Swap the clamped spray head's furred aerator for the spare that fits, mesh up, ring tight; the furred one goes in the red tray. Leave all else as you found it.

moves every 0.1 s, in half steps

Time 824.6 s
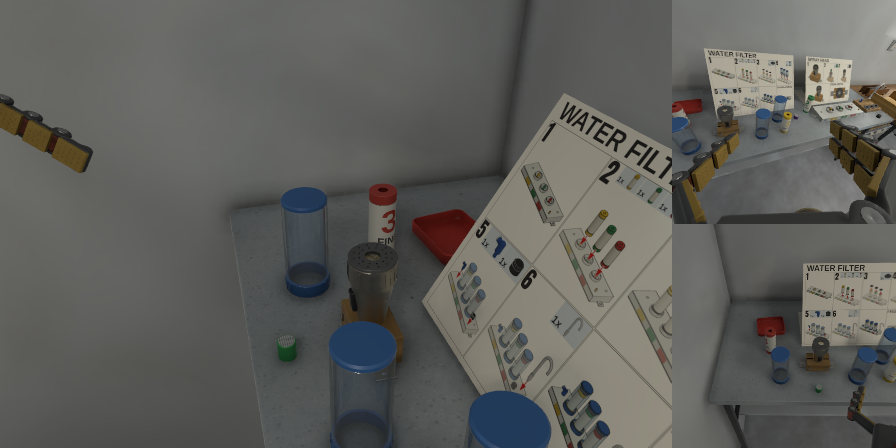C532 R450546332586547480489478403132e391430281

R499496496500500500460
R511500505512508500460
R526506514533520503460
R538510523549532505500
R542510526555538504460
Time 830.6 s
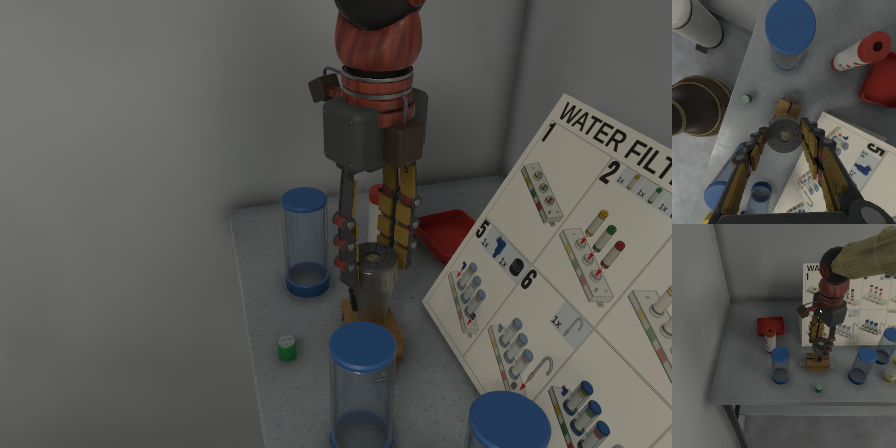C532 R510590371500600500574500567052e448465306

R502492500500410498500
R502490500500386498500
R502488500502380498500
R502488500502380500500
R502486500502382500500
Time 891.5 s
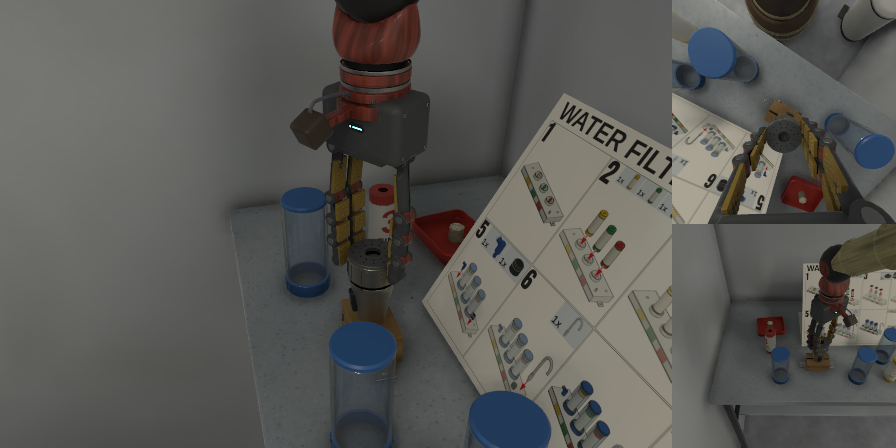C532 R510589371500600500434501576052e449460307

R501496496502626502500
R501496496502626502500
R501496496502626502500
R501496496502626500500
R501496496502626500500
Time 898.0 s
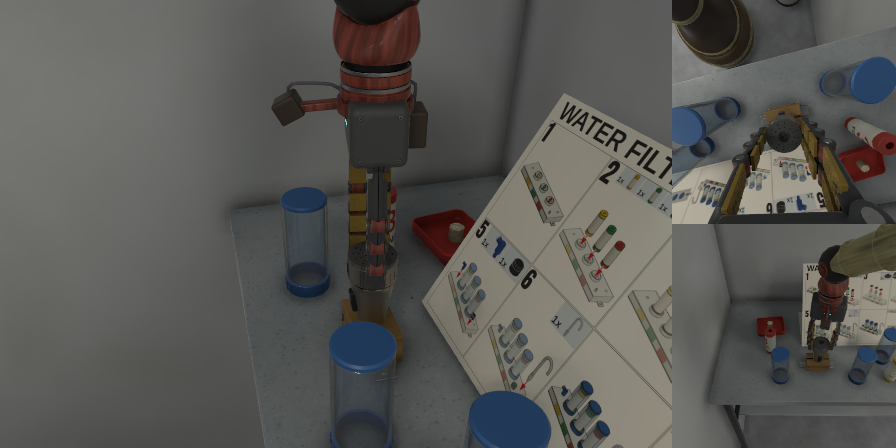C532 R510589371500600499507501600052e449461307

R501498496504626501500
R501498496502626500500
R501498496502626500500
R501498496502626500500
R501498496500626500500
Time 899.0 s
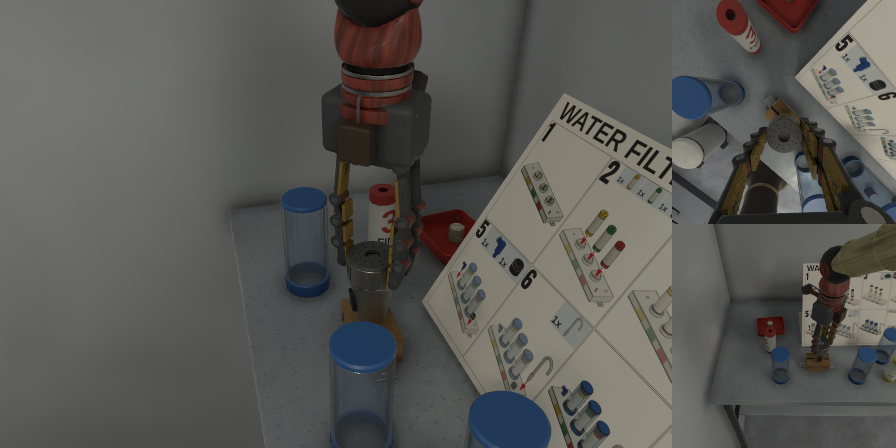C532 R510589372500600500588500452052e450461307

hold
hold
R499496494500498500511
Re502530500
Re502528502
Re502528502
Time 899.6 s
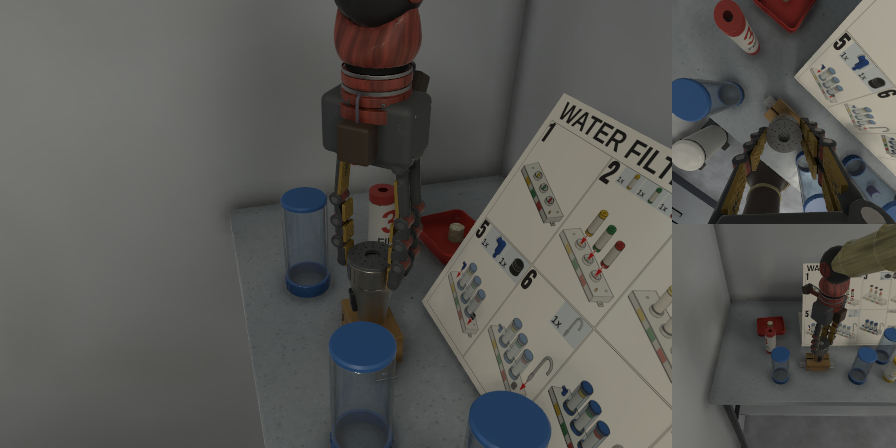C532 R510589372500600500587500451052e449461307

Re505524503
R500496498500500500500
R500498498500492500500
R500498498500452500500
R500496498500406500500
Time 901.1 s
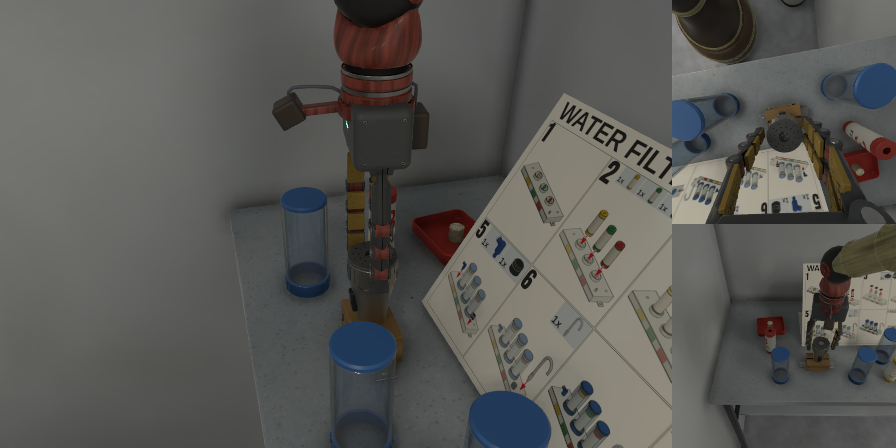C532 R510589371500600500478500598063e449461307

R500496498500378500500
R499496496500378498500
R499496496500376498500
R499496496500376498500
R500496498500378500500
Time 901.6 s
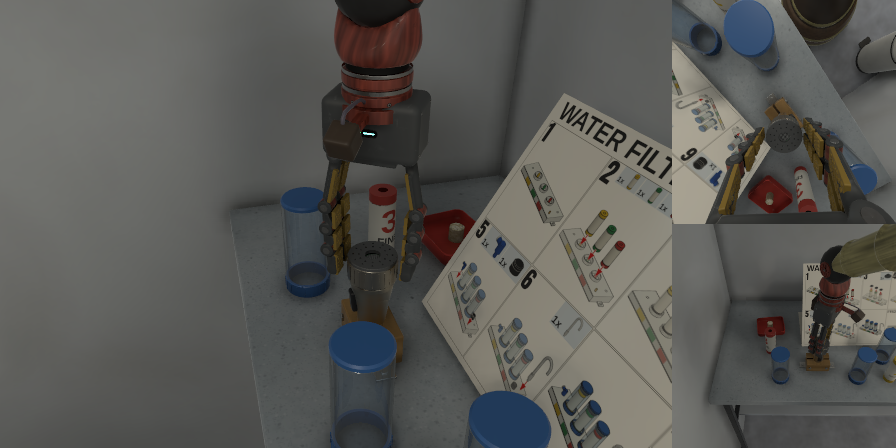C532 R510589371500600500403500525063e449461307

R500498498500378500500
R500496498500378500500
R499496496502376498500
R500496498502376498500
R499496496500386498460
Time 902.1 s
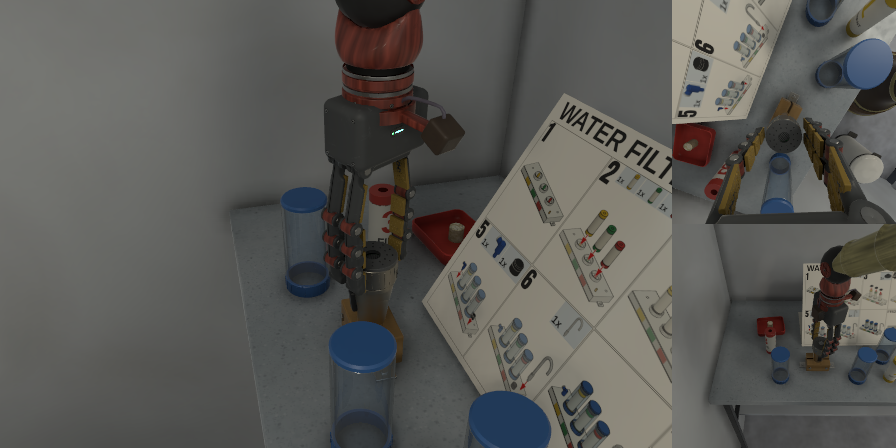C532 R511589371500600500426500433063e449461307

R500496498500426500460
R500496498500470500460
hold
hold
R497496496500502500460
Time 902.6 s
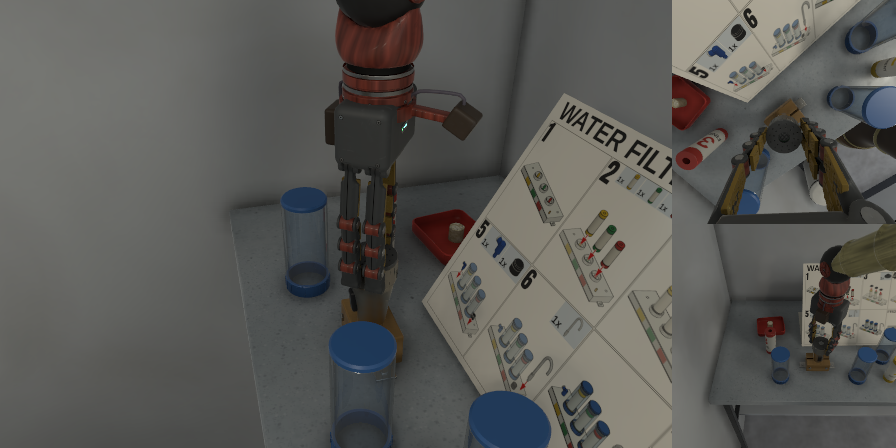C532 R511589371500600500462500408053e449461307

R497496496500500500490
R497496496500500500490
R497496496500500500490
hold
R497496496500508500500
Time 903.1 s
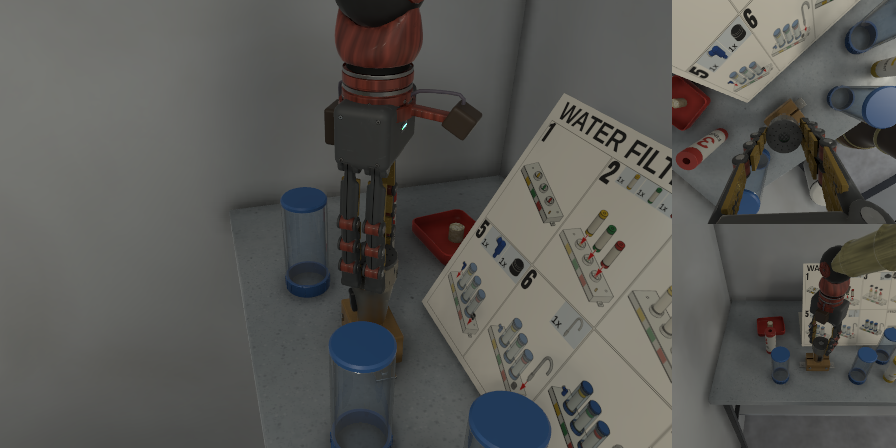C532 R511589371500600500462500408052e449461307

R497496496500548502500
R497496496500594502500
R497498496500618502500
R497498496500622502500
R498498498500622502500
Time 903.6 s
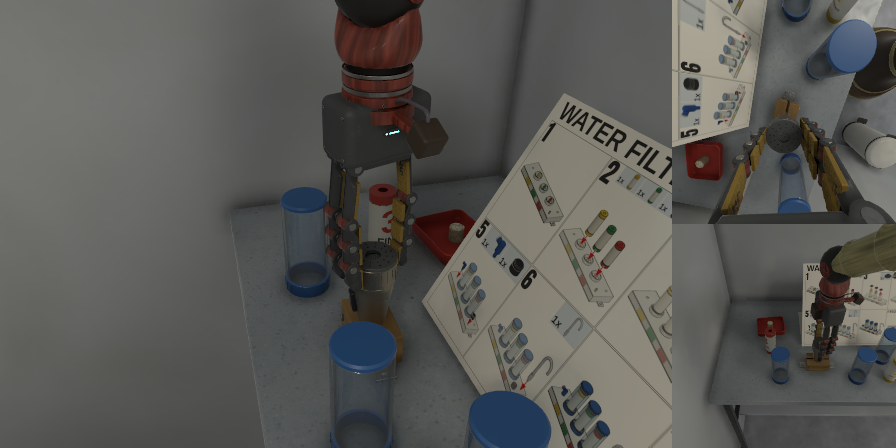C532 R511589371500600500408500460052e449461307

R500498498500622502500
R500498498502622502500
R500498498502624502500
R500498498502624502500
R500498498502622502500
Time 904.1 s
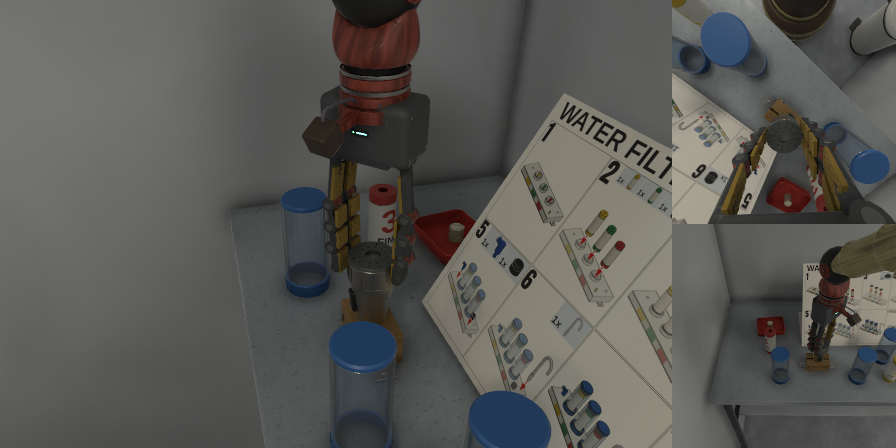C532 R510590371501600500422501563052e449461307

R502498498502622502500
R502498498502622502500
R502498498502622502500
R501498496502622500500
R501498496502622500500
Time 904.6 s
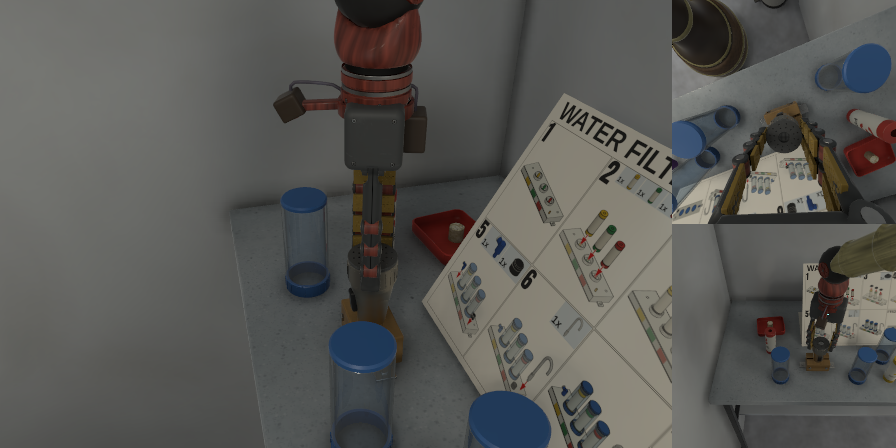C532 R510590371500600499520501598052e450461308

R501498496502622500500
R501498496502624500500
R501498496502620500500
R501498494500608500500
R501498494500594500500
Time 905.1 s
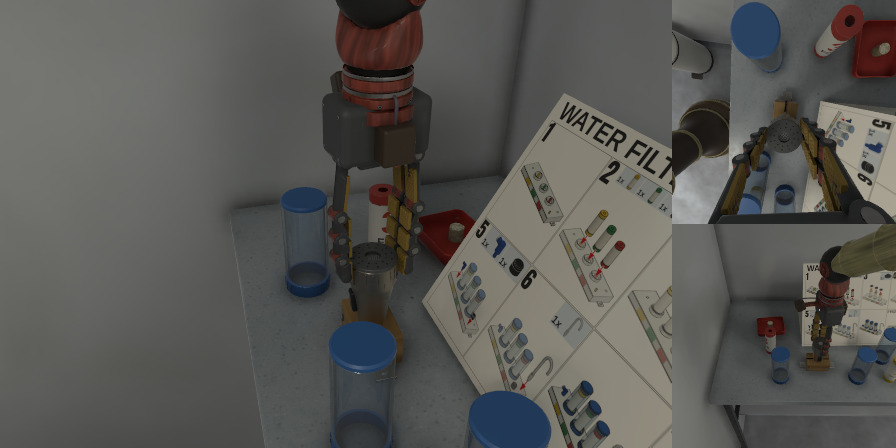C532 R510590372499600500595500532052e450461307

R501496494500588500500
R501496494500580500500
R501496494500554498500
R499496496
Re500530500
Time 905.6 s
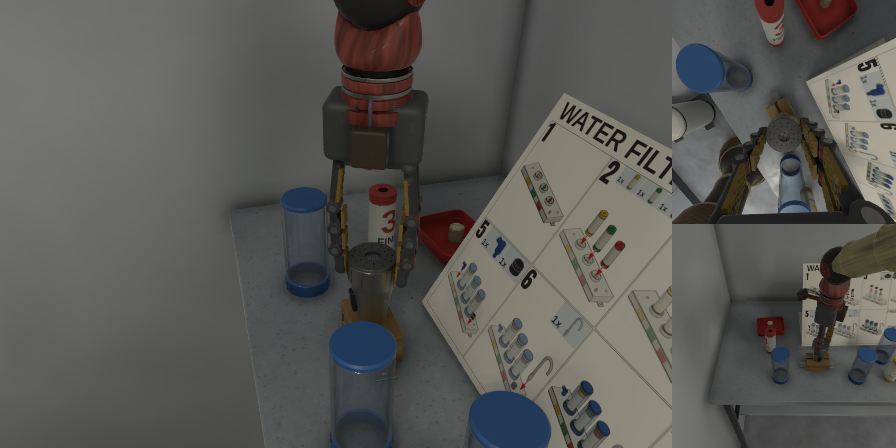C532 R510590371500600500598500480052e450461307

Re500530500
hold
R501496496500502500514
hold
hold
hold
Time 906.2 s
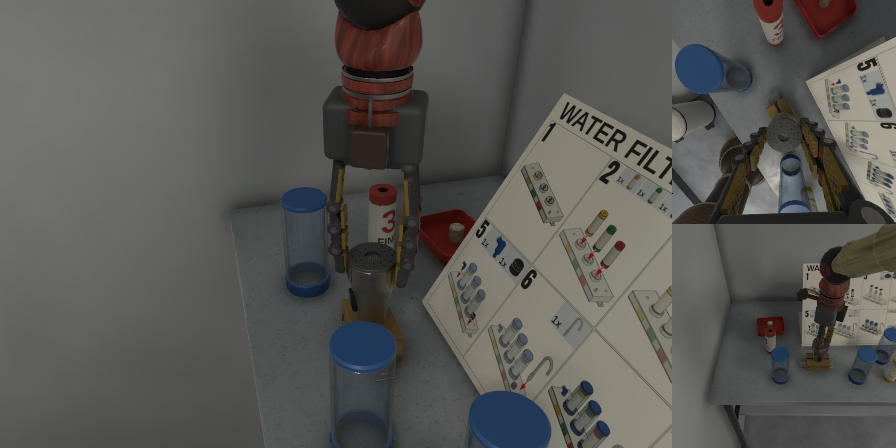C532 R510590371500600500598500480055e450461307

hold
R498496498
R498492498
R498474498
R497452496502500498534
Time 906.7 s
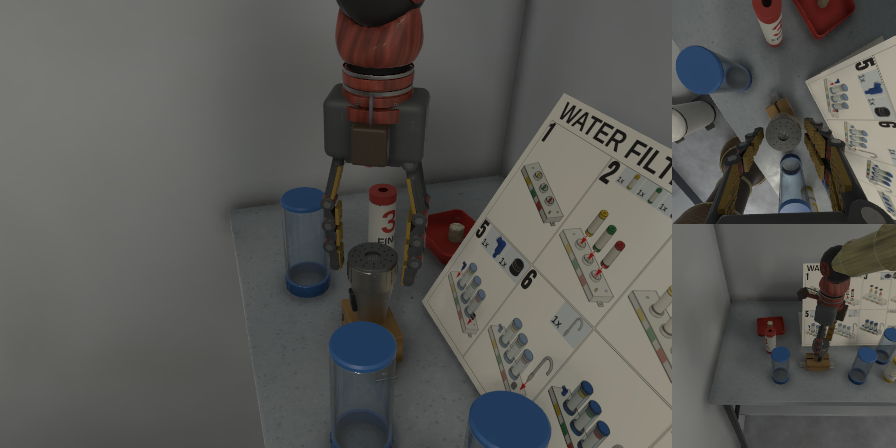C532 R510588371500600500598500479066e449460307

R497426492507500493500
R490410487514500488500
R478412473522500483500
R466424459523500478500
R453448444523502478500
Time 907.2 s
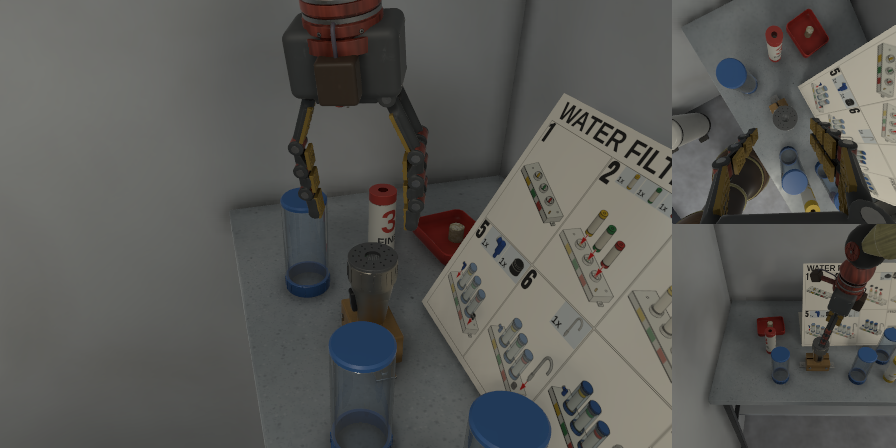C532 R506569367512598514597491479088e436443293

R447462441523502478500
R450478445518500483500
R461482455512500488500
R480490475505500495500
R492496489
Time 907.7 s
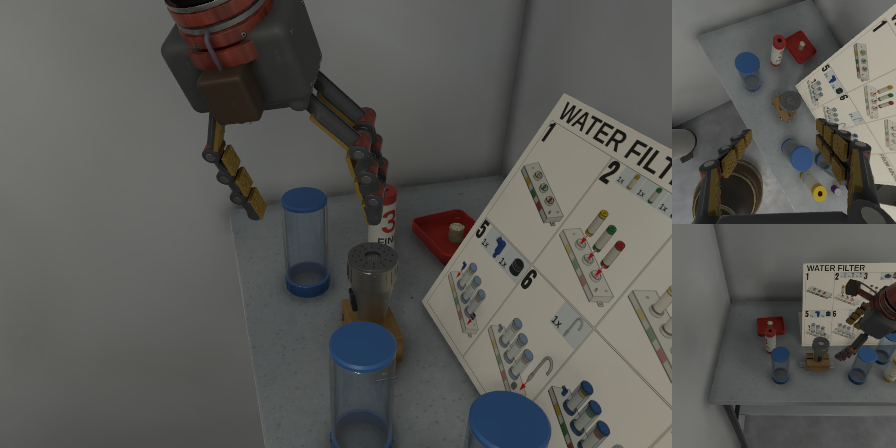C532 R496563355526592528595480476100e421432277

R500498498
hold
hold
hold
hold
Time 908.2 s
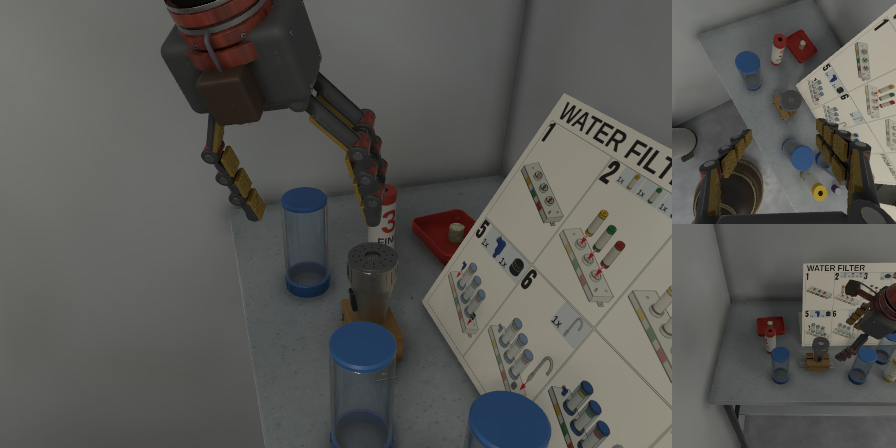C532 R496563355526593527595481476100e421432277

hold
hold
hold
hold
hold
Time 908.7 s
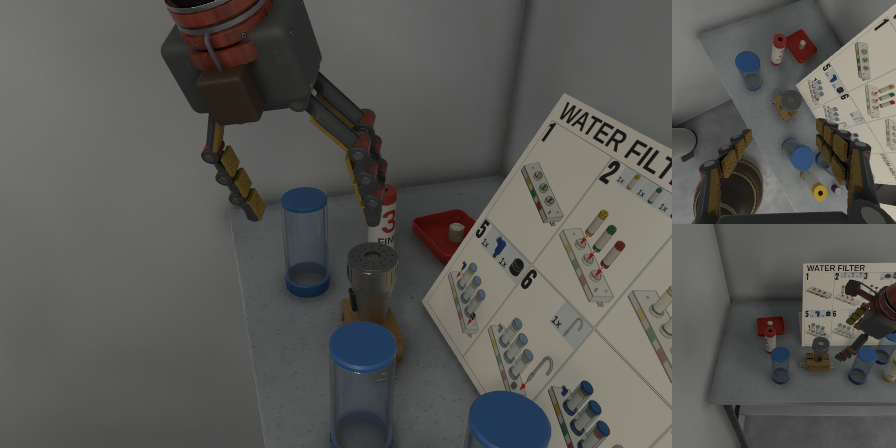C532 R496563355526593527595481476100e421432277

hold
hold
hold
hold
hold
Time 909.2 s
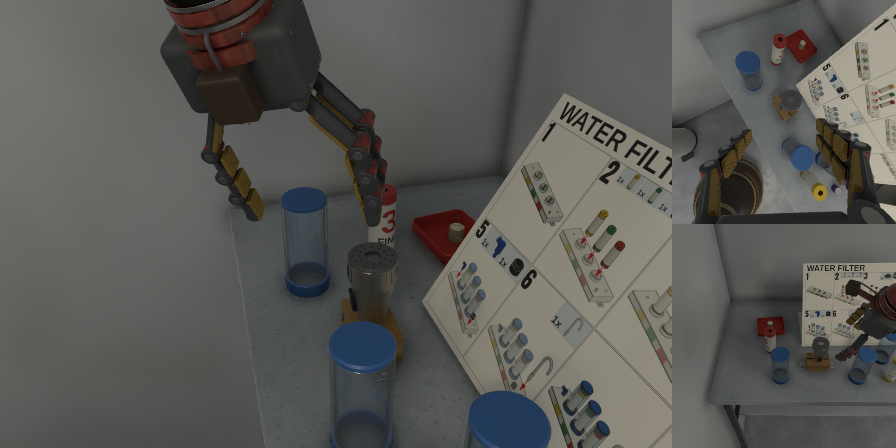C532 R496563355526593527595481476100e421432277

done
